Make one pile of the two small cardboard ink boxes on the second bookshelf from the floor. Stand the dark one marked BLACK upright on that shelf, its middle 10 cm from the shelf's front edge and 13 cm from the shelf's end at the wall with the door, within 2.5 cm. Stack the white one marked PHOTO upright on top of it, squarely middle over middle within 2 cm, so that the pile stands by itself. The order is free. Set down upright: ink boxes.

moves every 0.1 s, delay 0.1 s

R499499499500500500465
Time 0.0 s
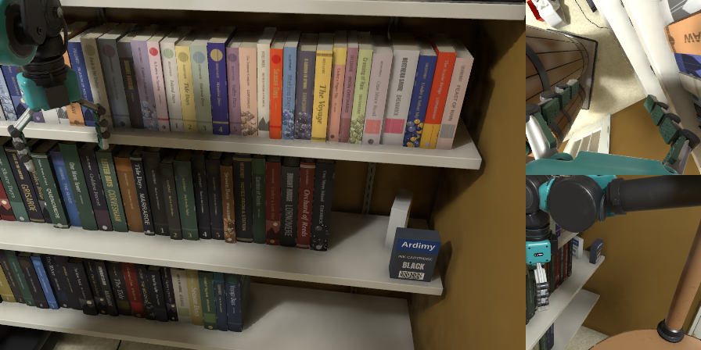C533 R411605428500600500580500559116

R502500497
R506502493499498499500
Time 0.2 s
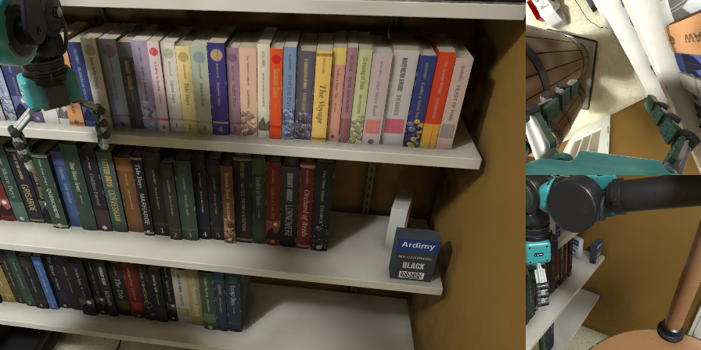C533 R412605427500600500580500560113

R513506487498496498500
R520510482497495497500
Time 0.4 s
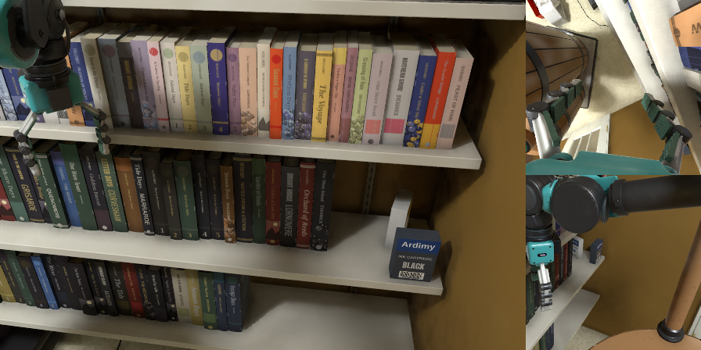C533 R416607423502600498578500563089

R529514478495494496500
R535518475494492495500
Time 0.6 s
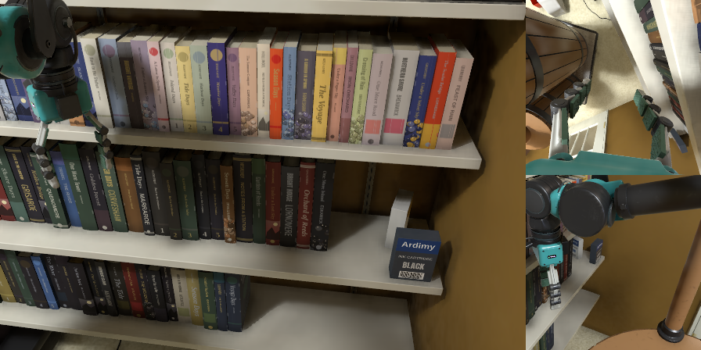C533 R423611418505600494575500567081

R540520475494490494500
R543520477493490493500
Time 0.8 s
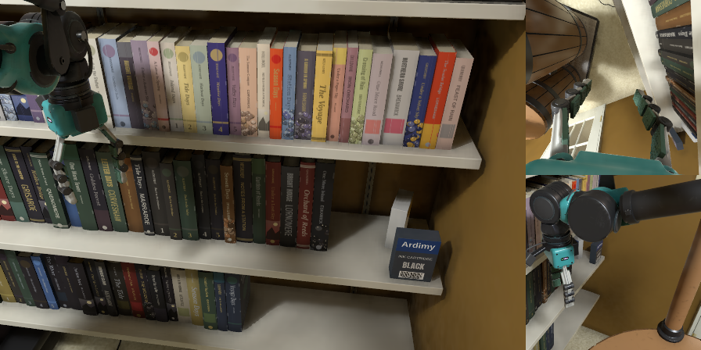C533 R432616413510599491569500572081

R545520482493489492500
R545521485493489491500
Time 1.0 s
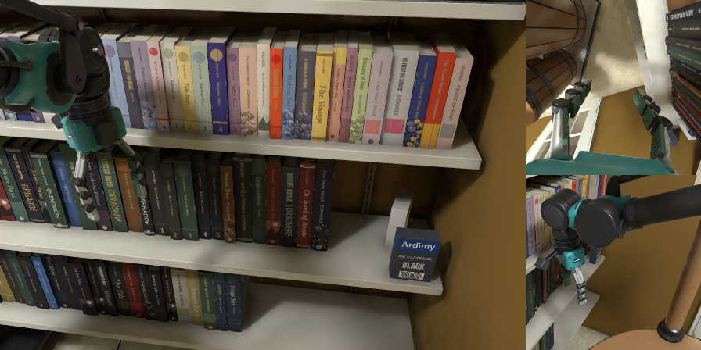C533 R442621409517598487563500578081

R547521487493489491500
R548520491493488491500
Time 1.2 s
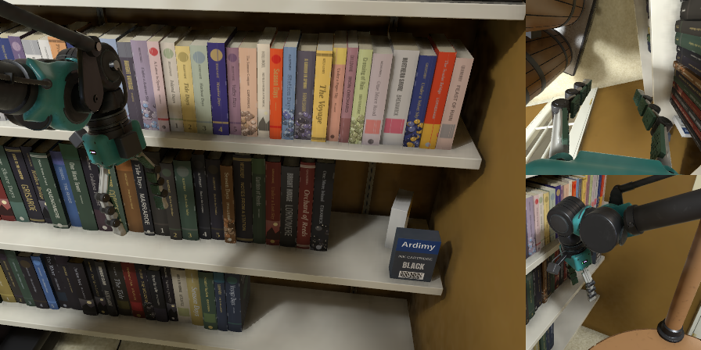C533 R453626407524596484556500583081

R548520494494488490500
R548520496495489489500
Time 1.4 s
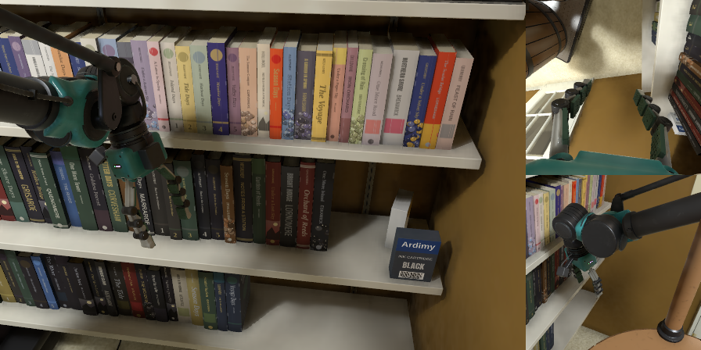C533 R464631405532593482548500588081

R548520498495489489500
R549519500495489489500
